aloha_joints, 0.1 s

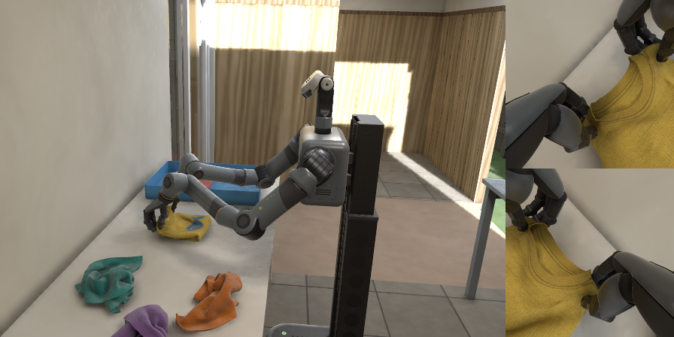R joints 37 19 -29 85 23 -78 25, 665 -102 850, -9 -2 -100, 97 22 -9, 3, tips 17 40 122, 25 59 124, 6 60 124, -13 55 121. L joints 41 17 -33 81 23 -76 27, 670 62 847, -9 2 -100, -96 25 9, 0, tips 17 -43 121, 25 -61 125, 6 -58 124, -13 -54 121. Torso joints 623. Base. Camera 182 1627 1605, 7 -95 -30, -100 -9 3
[0.715, 0.290, -0.578, 1.416, 0.396, -1.331, 0.477, 0.00, 0.017, -0.043, 0.121, 0.025, -0.061, 0.125, 0.006, -0.058, 0.124, -0.013, -0.054, 0.121, 0.651, 0.334, -0.507, 1.488, 0.397, -1.358, 0.433, 0.03, 0.017, 0.040, 0.122, 0.025, 0.059, 0.124, 0.006, 0.060, 0.124, -0.013, 0.055, 0.121, 0.623, 0.000, 0.000, 0.000]

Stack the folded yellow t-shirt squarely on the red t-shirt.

[0.711, 0.299, -0.569, 1.460, 0.388, -1.355, 0.482, 0.00, 0.021, -0.069, 0.108, 0.023, -0.039, 0.116, 0.006, -0.049, 0.120, -0.013, -0.053, 0.121, 0.649, 0.341, -0.499, 1.531, 0.389, -1.379, 0.440, 0.00, 0.021, 0.068, 0.108, 0.023, 0.041, 0.117, 0.006, 0.050, 0.120, -0.013, 0.054, 0.121, 0.623, 0.000, 0.000, 0.000]
